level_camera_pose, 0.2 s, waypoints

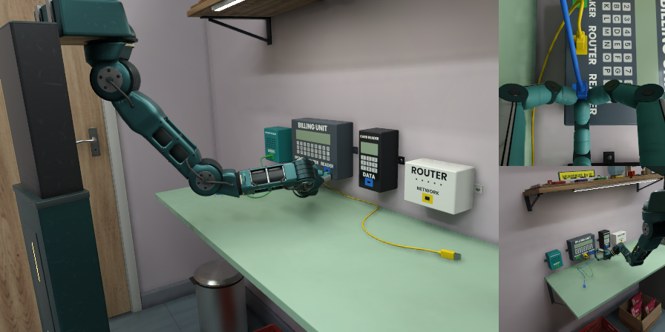R 212 322 1272, 48 -3 88, 41 -87 -25, 6, tips 0 -15 137, 13 8 137, -4 2 134. Base. Camera 420, -1 22 98, 100 6 0
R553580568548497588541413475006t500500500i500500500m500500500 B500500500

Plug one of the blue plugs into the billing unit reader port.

R555581569548497588541412474000t500510492i489490491m501500500
